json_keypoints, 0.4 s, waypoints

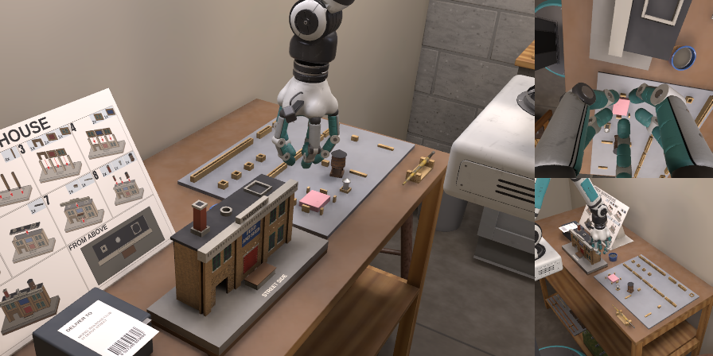R 463 53 164, 1 1 -100, 74 -68 0, 32, tips 0 -24 146, 23 -8 146, 14 19 146, -14 20 146, -23 -7 146. Base. Camera -16 952 690, 45 -74 -49, -84 -54 4
{"arm": {"points": [461.2, 50.8, 284.3, 443.8, 70.1, 164.3, 482.0, 35.1, 164.4], "thumb": [0.0, -23.6, 146.2], "index": [22.9, -7.7, 146.5], "middle": [13.9, 19.3, 146.3], "ring": [-14.3, 19.6, 146.2], "little": [-22.8, -7.4, 146.4]}, "base": [0.0, 0.0, 0.000]}

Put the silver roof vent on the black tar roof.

{"arm": {"points": [452.3, -73.6, 212.3, 435.9, -53.0, 92.4, 468.9, -94.3, 92.3], "index": [22.7, -7.7, 146.4], "middle": [14.0, 19.6, 146.5], "ring": [-14.3, 20.4, 146.5], "little": [-22.9, -7.6, 146.5]}}
